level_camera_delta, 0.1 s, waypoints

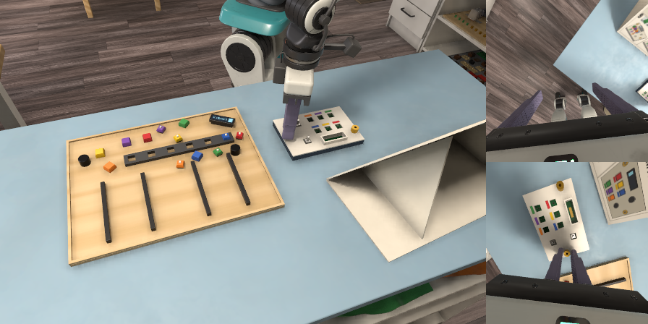R 112 514 536, 0 100 0, -13 0 -99, 21. L 520 318 902, 0 100 0, -41 0 -91, 128. Base. Camera 552, 2 76 65, 100 -3 0

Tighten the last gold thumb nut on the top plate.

R499501500500499500479 L500500500 B500500500
